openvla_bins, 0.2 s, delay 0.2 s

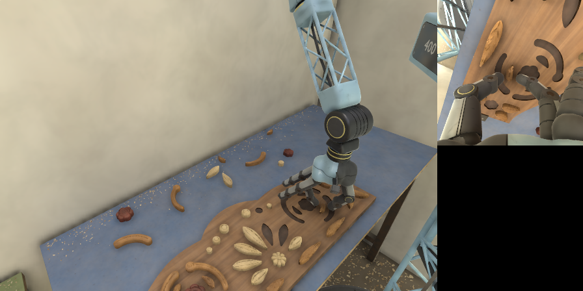R 322 173 801, 2 82 57, -93 -20 32, 24, tips 0 -25 176, 30 123 158, 0 22 178, -30 122 160. Base. Camera 661, -4 -82 -56

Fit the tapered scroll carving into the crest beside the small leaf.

109 104 159 128 128 128 41 128 128 128 128 129 127 128 128 128 128 128 128 128 128 128
